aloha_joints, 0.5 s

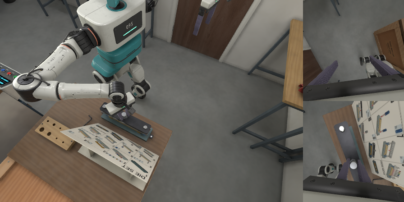R joints 117 69 -120 120 -84 81 62, 383 -316 134, 0 0 -100, -24 -97 0, 29. L joints -21 131 37 99 -51 92 -150, 407 330 346, 0 0 -100, 0 -100 0, 128. Torso joints 329. Base. Camera 686 -488 910, -28 38 -88, 76 64 4
[-0.364, 2.287, 0.643, 1.723, -0.892, 1.614, -2.614, 1.00, 2.044, 1.197, -2.097, 2.087, -1.462, 1.420, 1.084, 0.23, 0.329, 0.000, 0.000, 0.000]

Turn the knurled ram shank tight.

[-0.363, 2.287, 0.643, 1.721, -0.891, 1.616, -2.615, 1.00, 2.074, 1.192, -2.131, 2.087, -1.453, 1.408, 1.592, 0.00, 0.329, 0.000, 0.000, 0.000]
